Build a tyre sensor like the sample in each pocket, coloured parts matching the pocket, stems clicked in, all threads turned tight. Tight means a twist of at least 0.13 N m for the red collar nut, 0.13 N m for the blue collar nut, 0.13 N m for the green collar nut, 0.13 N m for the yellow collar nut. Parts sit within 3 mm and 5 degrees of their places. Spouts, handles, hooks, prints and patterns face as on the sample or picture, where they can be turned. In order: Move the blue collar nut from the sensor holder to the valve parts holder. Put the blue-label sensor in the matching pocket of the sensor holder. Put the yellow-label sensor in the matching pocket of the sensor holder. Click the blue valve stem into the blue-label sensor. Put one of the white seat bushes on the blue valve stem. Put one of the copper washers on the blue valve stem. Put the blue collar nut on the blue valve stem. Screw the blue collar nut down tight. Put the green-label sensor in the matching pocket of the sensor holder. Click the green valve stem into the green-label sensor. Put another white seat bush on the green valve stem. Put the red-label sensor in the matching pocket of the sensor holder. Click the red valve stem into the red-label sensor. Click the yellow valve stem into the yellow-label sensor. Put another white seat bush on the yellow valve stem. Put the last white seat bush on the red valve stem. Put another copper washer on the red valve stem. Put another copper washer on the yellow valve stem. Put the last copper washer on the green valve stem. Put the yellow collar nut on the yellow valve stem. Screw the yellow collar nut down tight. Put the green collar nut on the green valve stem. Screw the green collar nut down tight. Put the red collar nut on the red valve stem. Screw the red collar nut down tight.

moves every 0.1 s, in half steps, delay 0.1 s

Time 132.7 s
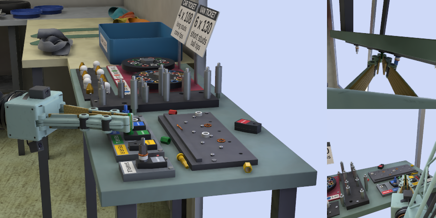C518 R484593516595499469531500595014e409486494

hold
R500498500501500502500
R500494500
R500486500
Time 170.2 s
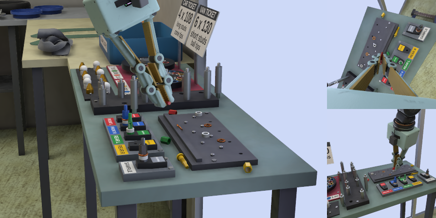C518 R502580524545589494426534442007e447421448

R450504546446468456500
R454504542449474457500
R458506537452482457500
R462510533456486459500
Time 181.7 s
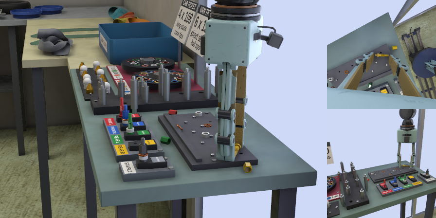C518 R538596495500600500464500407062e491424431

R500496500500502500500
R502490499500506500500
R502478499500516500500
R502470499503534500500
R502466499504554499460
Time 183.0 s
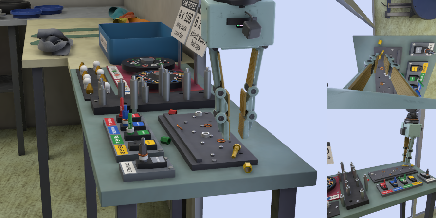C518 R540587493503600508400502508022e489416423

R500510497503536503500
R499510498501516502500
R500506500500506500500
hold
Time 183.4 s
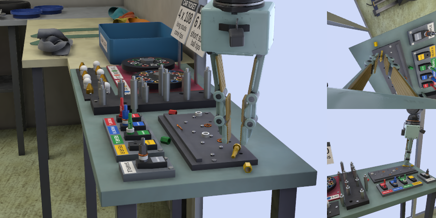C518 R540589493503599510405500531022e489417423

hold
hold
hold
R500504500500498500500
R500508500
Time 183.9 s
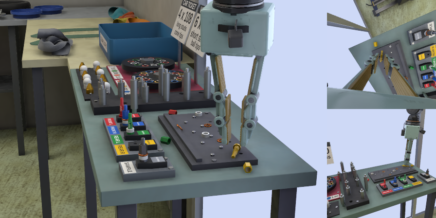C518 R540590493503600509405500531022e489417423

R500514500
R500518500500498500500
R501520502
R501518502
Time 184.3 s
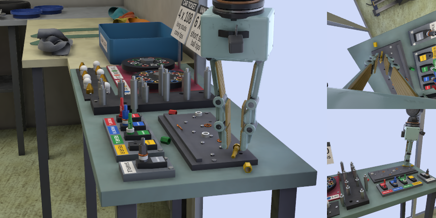C518 R540593493503600509405500530022e491419425

R500514500
R500510500
R500506500
hold
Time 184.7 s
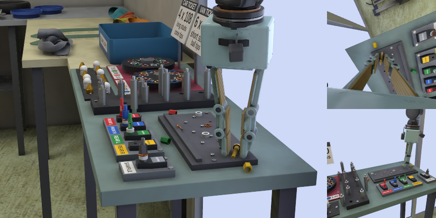C518 R540596493503600509405500530022e492420426

R500502500500500500490
R500502500500500500490
R500502500500500500490
hold
R500502500502500499487
hold
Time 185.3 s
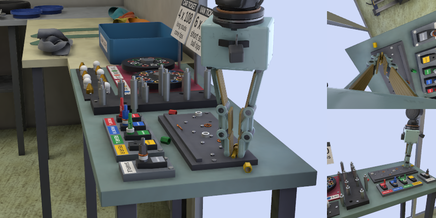C518 R540596493503600509405500530012e492420426

hold
R500500500
hold
hold
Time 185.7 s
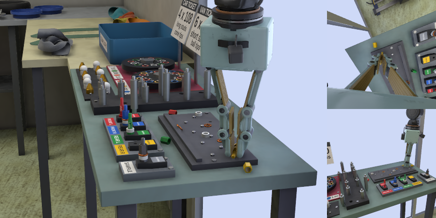C518 R540596493504599510405500530007e491420426

hold
hold
R496492498497498503500
R489482499494494502500
R469468501483484504500
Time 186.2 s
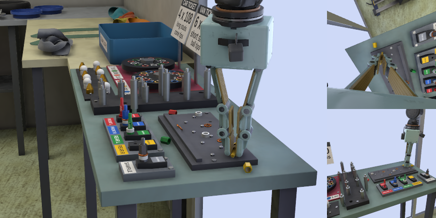C518 R539594493502600508404500528007e491419426

R446460499470472505500
R424458497454460505500
R406460499442450503500
R406474502438450498500
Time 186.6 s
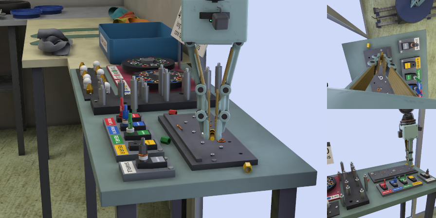C518 R527586492500599485400501504007e484419431

R412486502441452493500
R422496504444452487500
R429500506447454482500
R433504508449454478500
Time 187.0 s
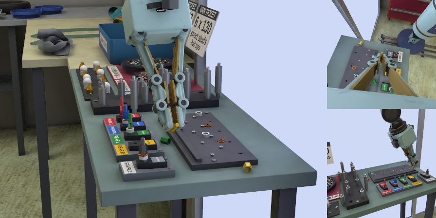C518 R506583493523582447407502463007e462432456

R438506508451452474500
R445508510453450470500
R452508512457448466500
R459508514462444459500
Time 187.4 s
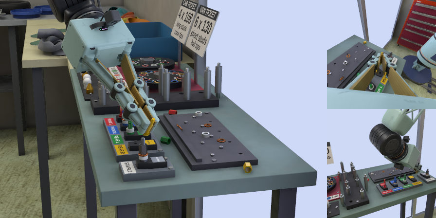C518 R496584495554557438424501435007e444443470

R463508516465438454500
R470512518469434452500
R476514518476438454500
R485518516483448462500
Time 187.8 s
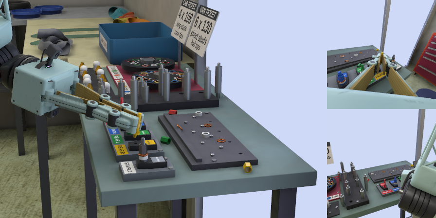C518 R488586499593516467467502406007e413463484

R491518511489462472500
R497514505495478485500
R497508503499492496500
hold
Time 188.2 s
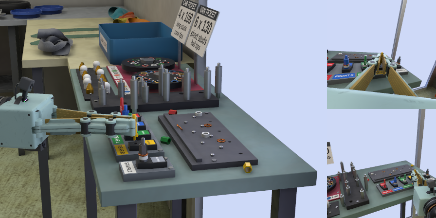C518 R487589500599501486486500401007e407472488

R500502500
R500502500500500500500
R500500500
hold
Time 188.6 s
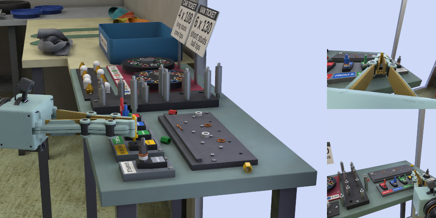C518 R487590501599501486486500401007e406473488

hold
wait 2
R503502500
R503504500499498498500
R503506500
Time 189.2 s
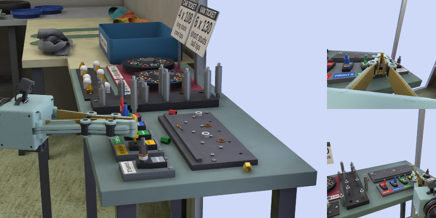C518 R487590501599501486486500401007e407473489

R500508500
R500510500
R500510500
R500510500
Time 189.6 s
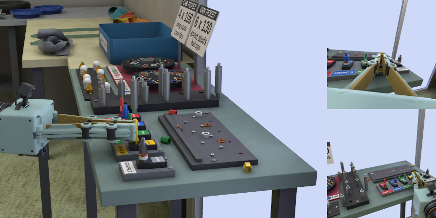C518 R487592501599500487487500401007e407476490

R500510500
R500510500
R500510500
R500510500
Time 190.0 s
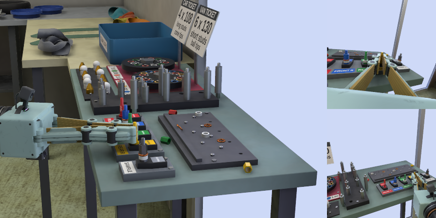C518 R487593501599500487487500401007e406477490

R500500500500500500500
hold
hold
hold
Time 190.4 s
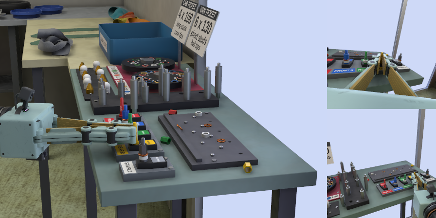C518 R487593501599499487487500401007e406478490

hold
hold
R500500500500500503512
hold
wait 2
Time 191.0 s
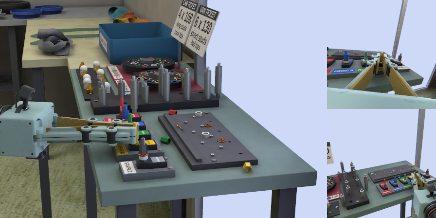C518 R487593501599501487487500401019e406477490

hold
R500492500
R500482500
R500468500500502500500
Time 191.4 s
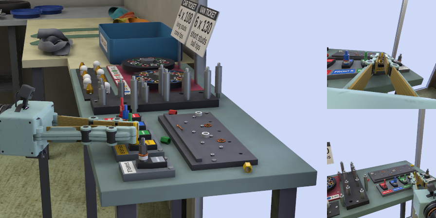C518 R487591500599501487487500401020e406475489

R504458502500504503500
R511450506497512508500
R516452512492522515500
R525460520488534529500
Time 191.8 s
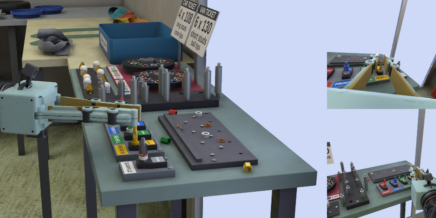C518 R489581502597507478478495403020e411464484

R536470527487542540500
R548482528489544549500
R549494529495542555510
R552502526503538558500
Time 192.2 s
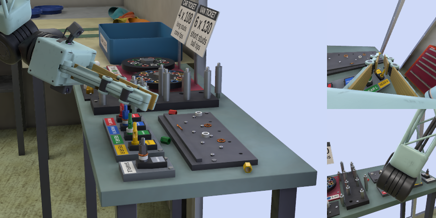C518 R497577507581531450455477414020e425456480

R554510525511532559500
R554516522519526558500
R552518521526522557500
R553522518535516552500
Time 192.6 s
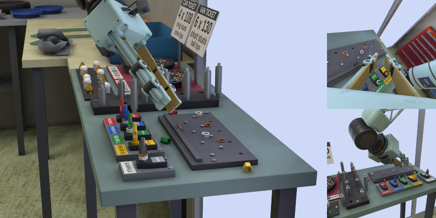C518 R509579513540568439449461423030e455451473

R551526516542514548500
R549526513548510543500
R549528513553508536500
R545526512556506528500
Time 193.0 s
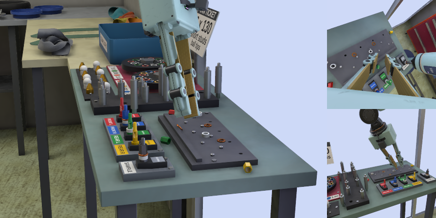C518 R519584516513590458453468418030e470443463

R540524510555504521500
R531520505547504512500
R525518505539502506500
R514514501525502502500
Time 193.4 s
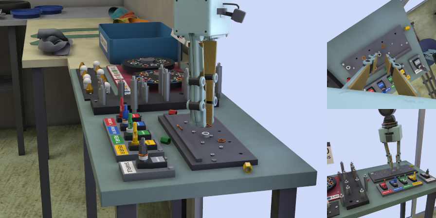C518 R527590519499600495454495412030e483430444

R506508498511502501500
R500506500504500499500
hold
hold
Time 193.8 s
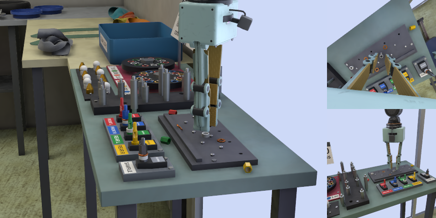C518 R528591519499600500453500412030e484428442

hold
hold
R500504500
R500506500
R500512500
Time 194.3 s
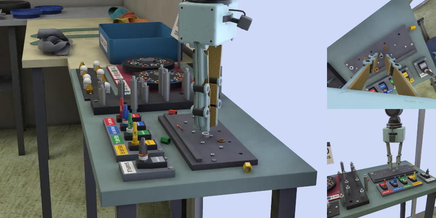C518 R528591519499600500453500412030e484429443

R500514500
R500518500
R500516500
R500512500
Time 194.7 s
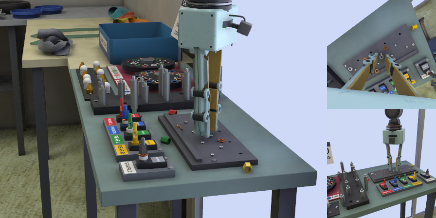C518 R528594519499600500453500412030e485430444

R500508500
hold
hold
hold
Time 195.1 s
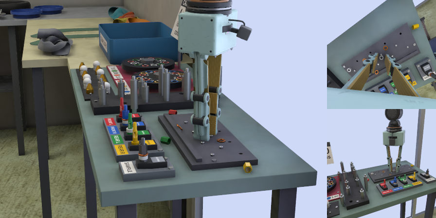C518 R528596519500600500453500412030e485431444

R500502500500500500482
hold
hold
hold
hold
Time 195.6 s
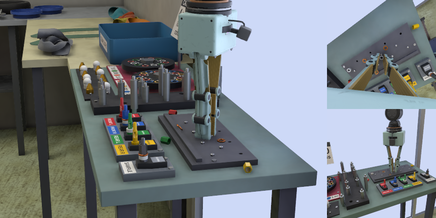C518 R528596519500600500453500412015e485431444

hold
R496492498
R492480497
R478464490
R463454482
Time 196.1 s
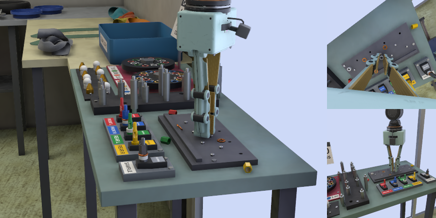C518 R527593518500600500453500412015e483428442

R445446471
R432446464
R422450459
R418460457
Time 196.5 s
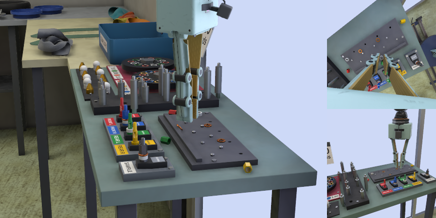C518 R514582511501600502453502412015e472415432

R421480457
R426496461
R440508467497500505500
R456512477
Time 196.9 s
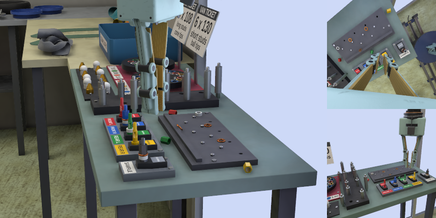C518 R497578502501600501453502412015e462408426

R474512488
R486508493
hold
R500502500
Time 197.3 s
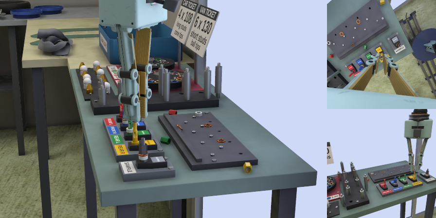C518 R492580500499600500453500412015e461408426

hold
hold
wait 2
R500504500
R500508500500500497500
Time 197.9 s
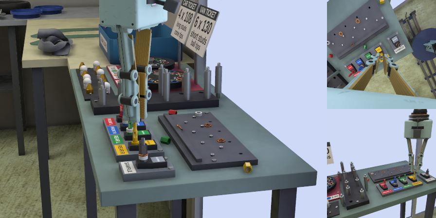C518 R492580500499600500453500412015e462409427

R500512500
R500510500
R500510500
R499510498
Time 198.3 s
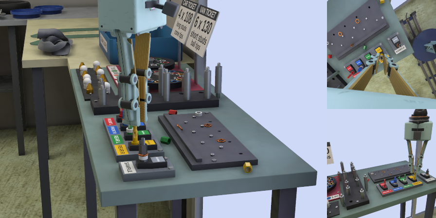C518 R492583500500600500453500412015e462409428

R500512500
R500510500
R500510500
R500510500
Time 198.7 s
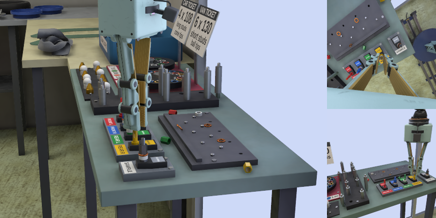C518 R492585500500600500453500412015e462410429

R500512500
R500512500
R500512500
R500510500
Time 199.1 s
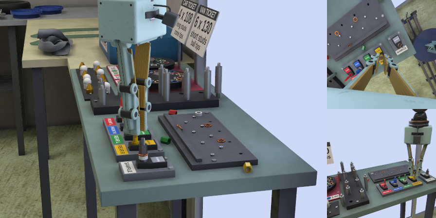C518 R492587500500600500453500412015e463411431

R500510500
R500510500
R500510500
R500510500
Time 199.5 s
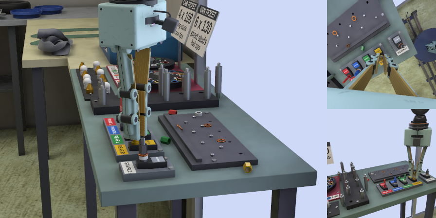C518 R492589500500600500453500412015e463412432

R500510500
R500510500
hold
R500502500500500500512
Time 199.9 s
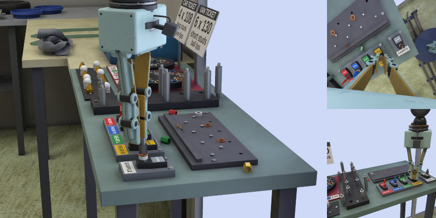C518 R492592500500600500453500412015e464414433

hold
hold
hold
hold
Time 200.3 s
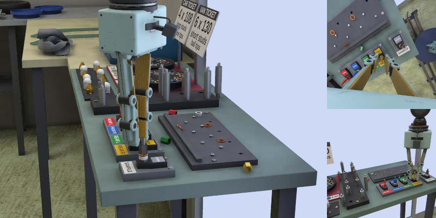C518 R492592500500600500453500412027e464414433

hold
R500492500
R500482500
R500466500
R501456502
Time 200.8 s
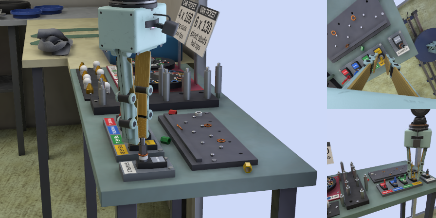C518 R492589500500600500453500412027e463412431

R501450502
R503452503498498501500
R509460513498492501500
R518472530500484500500
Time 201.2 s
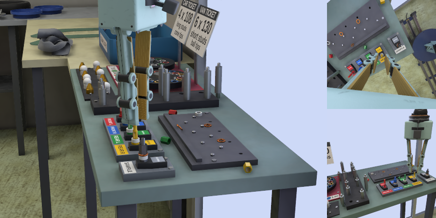C518 R493578501500600500454500411027e461408426

R530490550500474500500
R542500567500466500503
R551512580500458500500
R553518586500454500500
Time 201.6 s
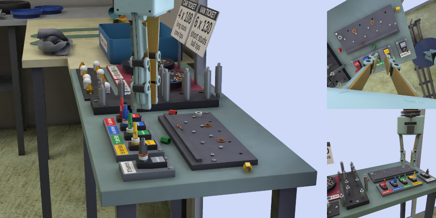C518 R499576510500600500471500404027e464412430

R556524589502452499500
R556528589503452497500
R557530591506452498500
R556534592506452498500
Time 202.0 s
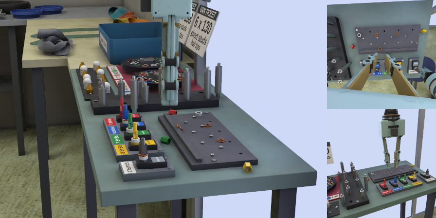C518 R512581532499600498512498401030e474429448

R553532586504454499500
R549532582504458499500
R544528565506466498500
R532522549505474496500
